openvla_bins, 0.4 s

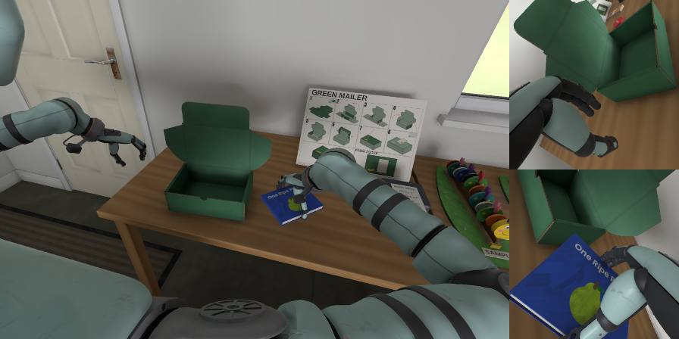R 98 88 663, -4 79 61, -43 -56 70, 81, tips 14 -19 98, 18 99 98, 3 99 99. L -363 -29 738, 6 74 67, -87 37 -33, 40, tips 13 -13 104, 18 -65 105, 4 -65 105. Base. Camera 1323, 3 -81 -58

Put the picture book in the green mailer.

73 100 145 129 81 95 255 128 128 128 128 128 128 128 128 128 128 128 128 128 128 128 127 128 128 128 128 128 128 128 128 128 128 128 128
